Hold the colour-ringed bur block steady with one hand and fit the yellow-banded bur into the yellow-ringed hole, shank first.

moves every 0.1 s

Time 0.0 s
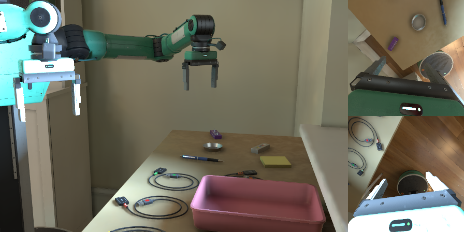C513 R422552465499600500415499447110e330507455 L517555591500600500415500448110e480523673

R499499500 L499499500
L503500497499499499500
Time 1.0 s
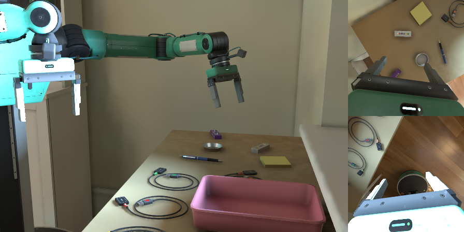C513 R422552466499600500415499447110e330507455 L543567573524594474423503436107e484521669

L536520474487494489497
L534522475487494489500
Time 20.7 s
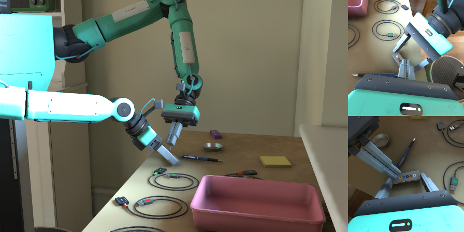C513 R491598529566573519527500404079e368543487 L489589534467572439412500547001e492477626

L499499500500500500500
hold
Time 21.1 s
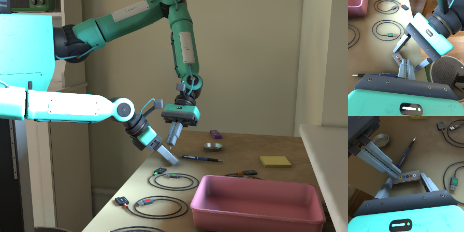C513 R491598529566573519527500404079e368543487 L489589534467572439412500547001e492477626

hold
L499500500
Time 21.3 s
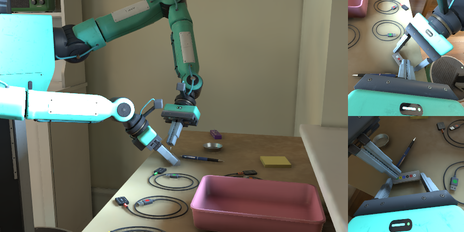C513 R491598529566573519527500404079e368543487 L489589534467572439412500547001e492477626

L499502499
L499504498
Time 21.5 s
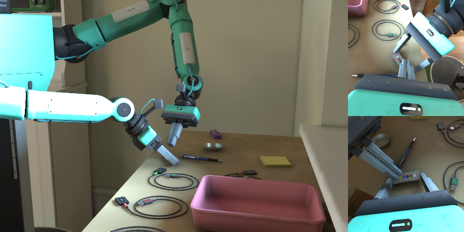C513 R491598529566573519527500404079e368543487 L489590534467572439412500547001e492478625

L499505498
L500504499
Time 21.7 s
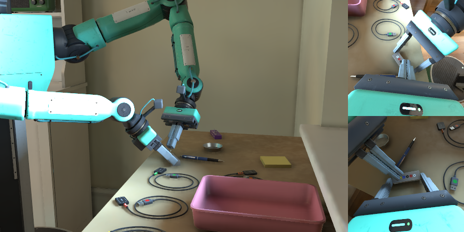C513 R491598529566573519527500404079e368543487 L489591533467572439412499547001e493479625

L500503500
hold
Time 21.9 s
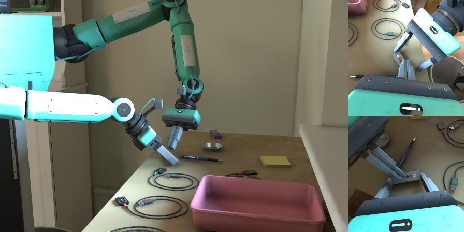C513 R491598529566573519527500404079e368543487 L489592533467572439412500547001e493480624

hold
hold
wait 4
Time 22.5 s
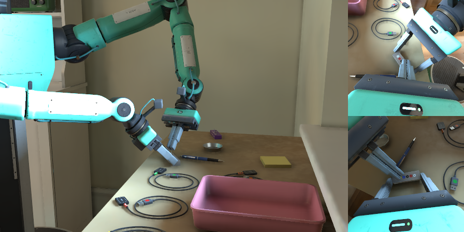C513 R491598529566573519527500404079e368543487 L489592533467572439412500547001e493480624

L498499500502500498500
L498499500505500497500
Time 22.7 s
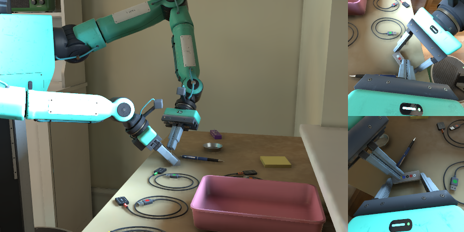C513 R491598529566573519527500404079e368543487 L489592533468573440412500547001e493479623

L498499499505500497500
L498499499504500498500
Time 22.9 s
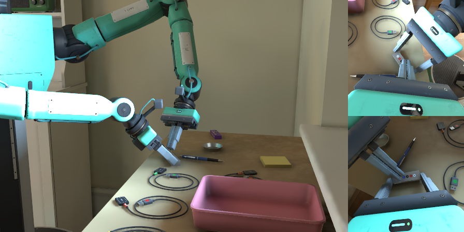C513 R491598529566573519527500404079e368543487 L489592533469576443412500547001e492476620

hold
hold
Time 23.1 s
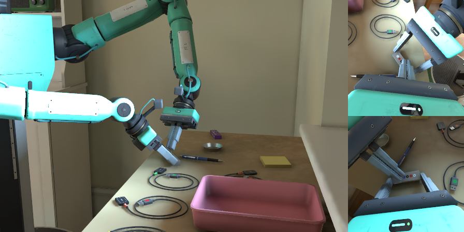C513 R491598529566573519527500404079e368543487 L489592533470577444412500547001e491474618

L499499501
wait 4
L499499501
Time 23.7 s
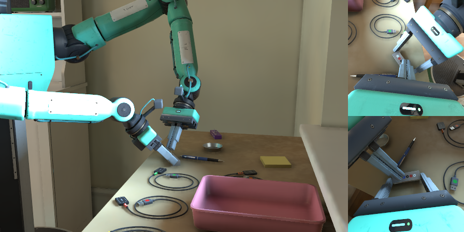C513 R491598529566573519527500404079e368543487 L489592533470577444412500547001e492474618

L499500501
L499501501
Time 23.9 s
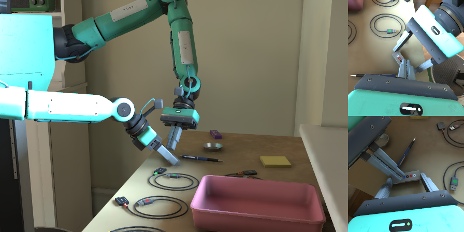C513 R491598529566573519527500404079e368543487 L489592533470577444412500547001e492475618

L499502500
L499501500
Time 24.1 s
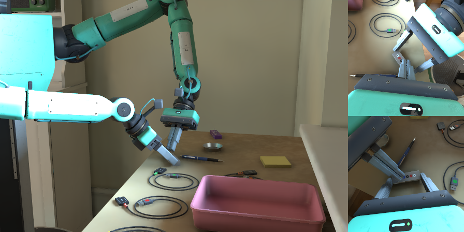C513 R491598529566573519527500404079e368543487 L489593533470577444412500547001e492475618

L499501500
hold
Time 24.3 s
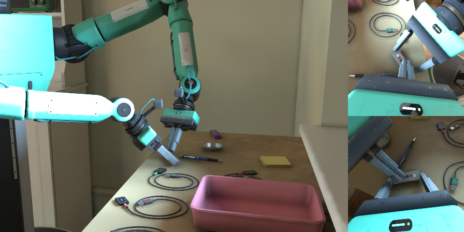C513 R491598529566573519527500404079e368543487 L489593533470577444412500547001e492476618

hold
hold
L499500501
